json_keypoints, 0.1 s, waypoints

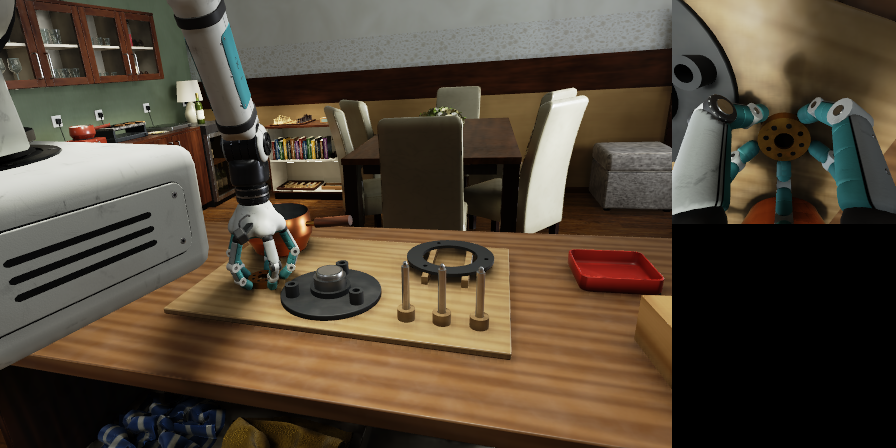R 572 227 27, 0 0 -100, 47 88 0, 61, tips 0 -40 146, 35 -12 145, 22 30 146, -22 31 146, -36 -12 146. Base. Camera -24 -320 393, 80 50 -32, 51 -86 -7
{"arm": {"points": [571.8, 227.1, 146.7, 552.6, 191.6, 26.7, 590.6, 263.0, 26.7], "thumb": [0.0, -39.7, 145.6], "index": [35.4, -11.5, 145.5], "middle": [22.1, 30.4, 145.6], "ring": [-22.4, 30.8, 145.6], "little": [-36.0, -11.6, 145.6]}, "base": [0.0, 0.0, 0.000]}

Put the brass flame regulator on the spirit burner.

{"arm": {"points": [572.5, 226.7, 147.6, 555.2, 194.7, 27.6, 589.4, 259.0, 27.6], "thumb": [0.0, -33.7, 146.6], "index": [33.9, -11.3, 146.8], "middle": [20.7, 28.7, 147.0], "ring": [-19.4, 25.8, 146.6], "little": [-30.0, -9.6, 146.5]}, "base": [0.8, 0.0, 0.000]}
